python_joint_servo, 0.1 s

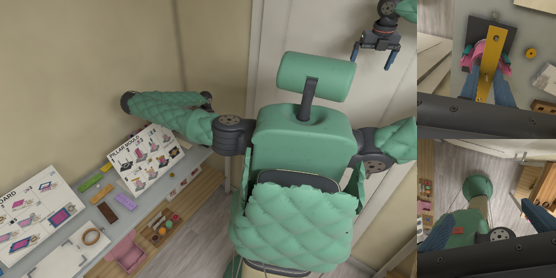R joints 10 132 37 135 151 -87 54, 347 -235 782, 0 0 -100, 0 -100 0, 110. L joints 78 70 -104 106 -102 67 13, 666 480 137, 0 0 -100, 45 89 0, 24. Torso joints 878. Base. Camera -651 135 1289, 70 18 -69, 21 -98 -4
right.servo_j([0.183, 2.296, 0.642, 2.356, 2.638, -1.522, 0.946])
right.gripper.move(0.110)
left.servo_j([1.359, 1.221, -1.818, 1.853, -1.787, 1.162, 0.225])
left.gripper.move(0.024)
torso.move(0.878)
base.move(0.000, 0.000, 0.000)

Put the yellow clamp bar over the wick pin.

left.servo_j([1.350, 1.215, -1.818, 1.843, -1.789, 1.153, 0.223])
left.gripper.move(0.000)
